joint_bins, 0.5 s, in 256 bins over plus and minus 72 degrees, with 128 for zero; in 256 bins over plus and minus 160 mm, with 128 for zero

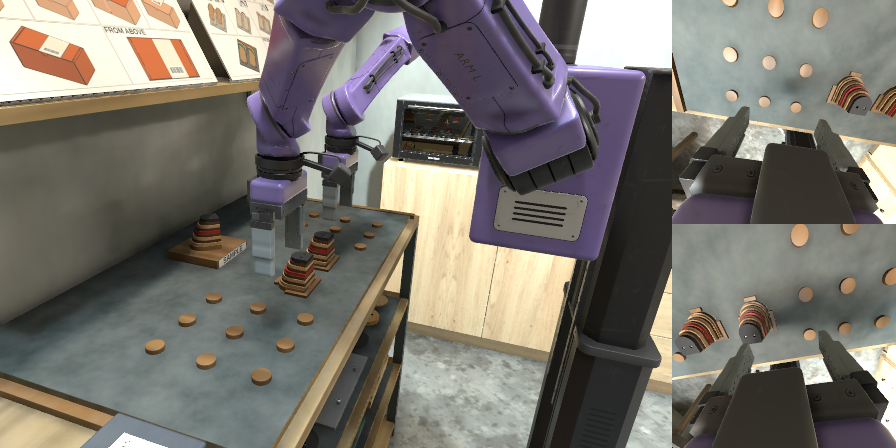R joints 124 30 52 119 -52 -71 94, 409 -92 122, 1 0 -100, -1 -100 0, 94. L joints 148 44 26 128 -47 -67 73, 397 222 147, 0 0 -100, 1 -100 0, 94. Torso joints 740. Base. Camera 120 809 443, 29 -89 -36, -95 -32 4

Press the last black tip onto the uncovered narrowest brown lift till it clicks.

139 151 120 139 128 118 119 255 128 128 128 128 128 128 128 255 128 128 128 128
